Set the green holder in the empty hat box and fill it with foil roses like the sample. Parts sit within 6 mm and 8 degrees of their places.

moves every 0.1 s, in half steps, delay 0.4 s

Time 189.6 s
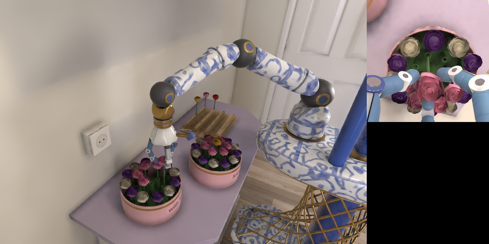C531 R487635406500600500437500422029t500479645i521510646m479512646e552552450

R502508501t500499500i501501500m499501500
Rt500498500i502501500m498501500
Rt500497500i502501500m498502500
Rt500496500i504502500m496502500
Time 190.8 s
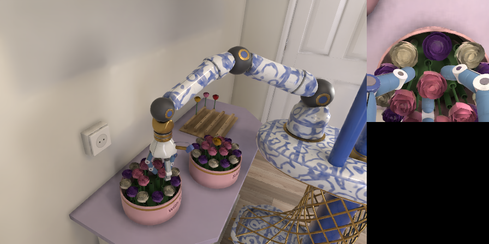C531 R487645406500600500437500422042t500471646i526514647m475515646e550557450

R532482605500512500500
R532486605500512500500
R531490607500512500500
R533494608500512500500
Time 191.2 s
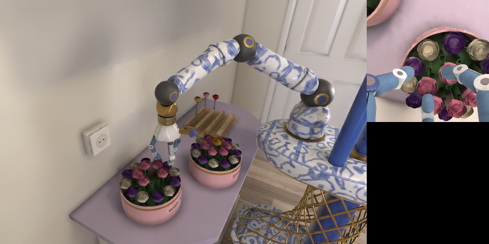C531 R490635417499600500435499424043t500470647i526515647m475515646e555548459

R533496608502512501500e545476559
R531496607502512501500
R530498609500512500500
R531500607500512500500
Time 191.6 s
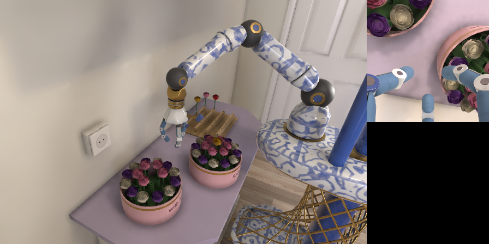C531 R497633439498600500429499430043t500470647i526515647m475515646e564538474

R533500608502512501500
R533500608502512501500
R533502608500512500500e541498542
R531504607500512500500e539504543
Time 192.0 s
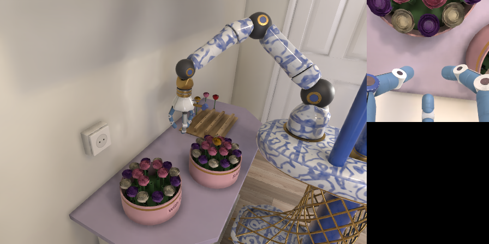C531 R504632462497600500423498436043t500470647i526515647m475515646e574533486

R531504607502512501500e538504539
R531504607502512501500
R533506608502512501500
R533506608502512501500
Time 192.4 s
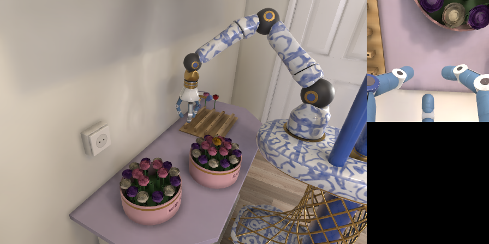C531 R511632484497600500418498443043t500470647i526515647m475515646e584531494

R531506607502512501500
R532508605501512503500
R531508607501512503500
R533508608502512501500e526528538
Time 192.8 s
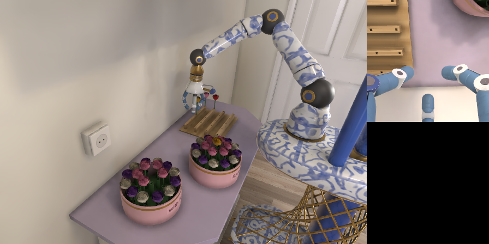C531 R518633507496600501413497450043t500470647i526515647m475515646e592532502

R531508607502512501500
R532510605500512500500
R533512606502512501500
R533512606501512503500
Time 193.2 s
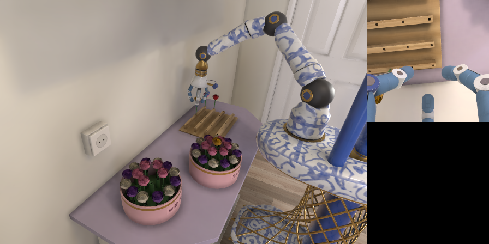C531 R525635529495600502409496458043t500470647i526515647m475515646e598536509

R532512605501512503500
R532512605502512501500
R532516605502510501500
R530518598502508501500
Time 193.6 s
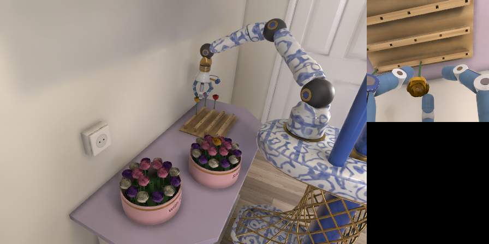C531 R532637552495600502406496466043t500470647i526515647m475515646e602543517

R523520578
R513518555
R506510528
hold
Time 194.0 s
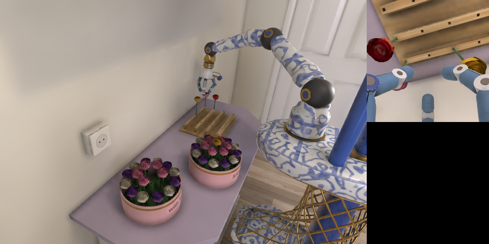C531 R539640574494600502403495474043t500470647i526515647m475515646e602554523

hold
hold
R500500500
hold
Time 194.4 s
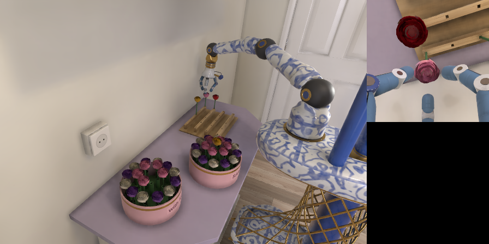C531 R543643587494600502403495476043t500470647i526515647m475515646e599565526

R498510499
R496524499
R496532499
R498532499t500501500i499500500
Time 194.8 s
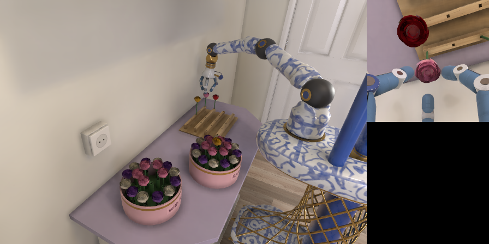C531 R543643587494600503403495476043t500470647i526515647m475515646e600564526

R500526500t500505500i496498500m504498500
R502516501
Rt500505500i496497500m504498500
Rt500505500i496497500m504497500
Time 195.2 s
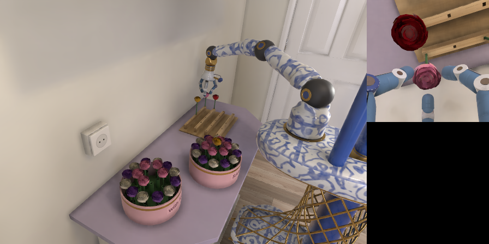C531 R543648586494600503403495476043t500470647i526515647m475515646e599566526

R500500500i496497500m504497500
Rt500502499i497499499m502498499
Rt500504498i494497497m505497497
hold
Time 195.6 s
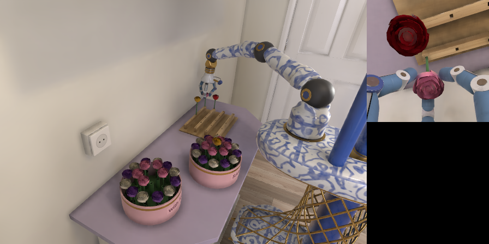C531 R543651587494600503403495476034t500475647i522513647m478513646e599568526

hold
R501500498i496497498
hold
R500500500
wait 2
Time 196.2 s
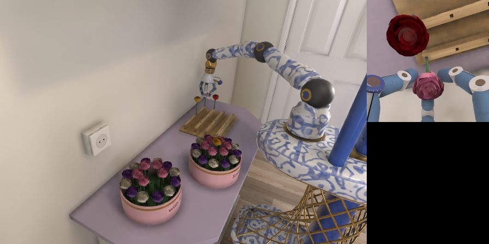C531 R543651587494600503403495476031t500477646i520512646m479512646e599568526

R500482500e509494499
R500462500
R498432499
R498410499
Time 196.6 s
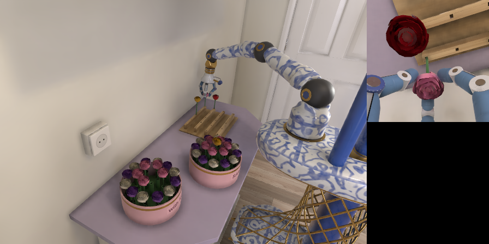C531 R543651586494600503403495476031t500477646i520511646m480512646e599568526

R499400497
R498402493
R491416468500500500500
R482432441
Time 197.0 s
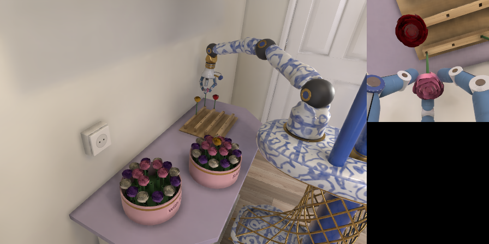C531 R543641586494600503403495476030t500477646i520511646m480512645e600565526

R475444417
R471454405e520432467
R470464398e516440465
R468470395497498501500e508444462
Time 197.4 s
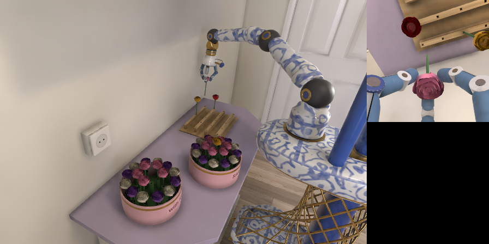C531 R541622582494600504403495476030t500477646i520511646m480512645e600555522

R465474392m503499500e502450462
R465476392498498499500
R467480392498498499500
R467482392
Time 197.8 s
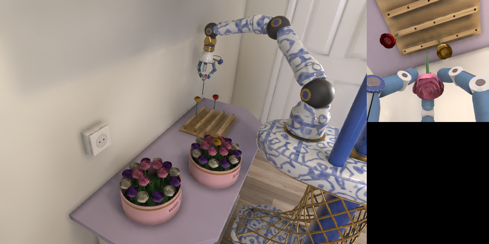C531 R535613562494600504403495476030t500477646i520511646m480512645e604539515

R467484392
R467484392498498499500
R467486392e485480466
R465488392m504498499
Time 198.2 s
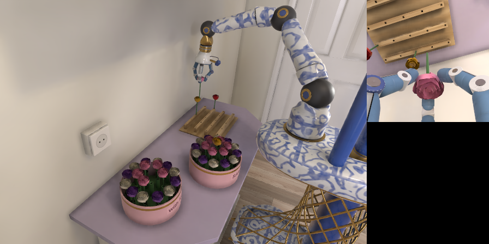C531 R528609539494600504403495475030t500477646i520511646m480512646e604529506

R465490392497498501500
R468490391
R468492391500498500500
R467492392500498500500
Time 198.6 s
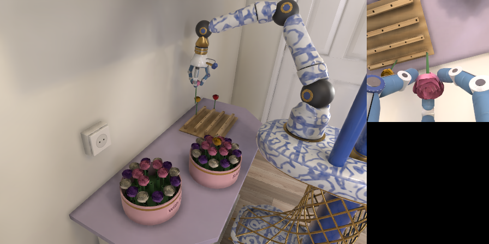C531 R521606517494600504404495474030t500477646i520511646m480512646e601523497

R465494392e468502472
R467496392498498499500m503497498
R467498392
R468498391
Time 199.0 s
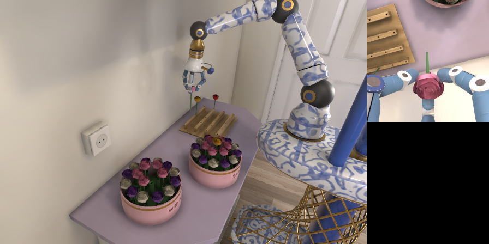C531 R513604494494600504404495473030t500477646i520511646m480512646e596520489

R468500391499498502500
R467500392
R467502392498498499500
R468504391498498499500
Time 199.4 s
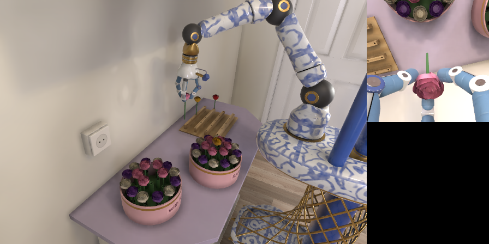C531 R506603471494600504404495472030t500477646i520511646m480512646e588520482

R466508390e449530456
R467508392499498502500e448534452
R467510392e449536443
R469514393500498500500
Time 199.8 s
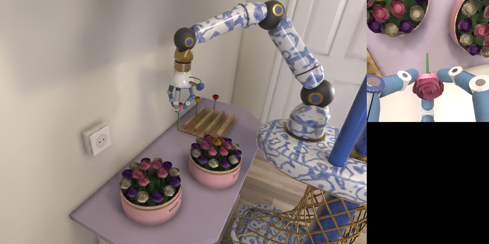C531 R500603451494600503404495471030t500477646i520511646m480511646e578523473

R469520393500498500500
R468524395
R470532398
R471542405
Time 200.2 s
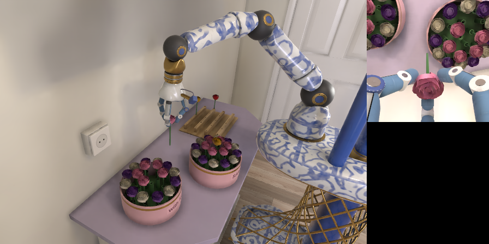C531 R491606425494600503405495470030t500477646i520511646m480511646e567530462

R478558431
R486570458
R494568483i497497499m504499499
R497558497499498502500
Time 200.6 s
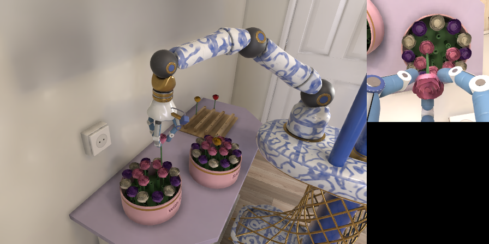C531 R485610406495600503405496469030t500477646i520511646m480511646e557542446

R499534502
hold
hold
hold
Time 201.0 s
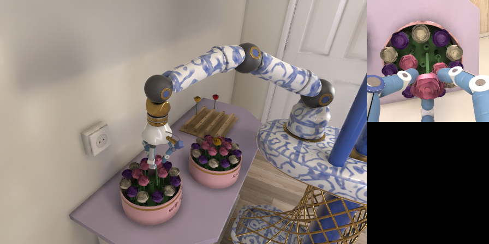C531 R482625395494600503405496469030t500477646i520511646m480512646e553552437

hold
R503520499i496498499m502497499e495508507
R504542500e493516508
R502554501e491520505
R500554500e491522501
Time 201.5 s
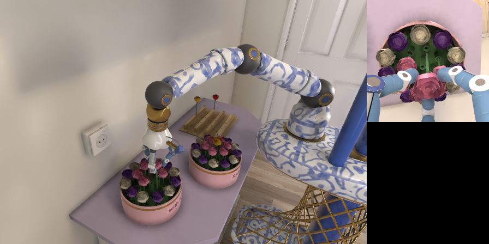C531 R482628395494600503405495468030t500477646i521511646m481512646e552553437

R500556500e491524501
R499556502t500503499i497498499m502499499
R499540502t500501500i499499500m501500500
R500520500t500499500i501500500m499500500
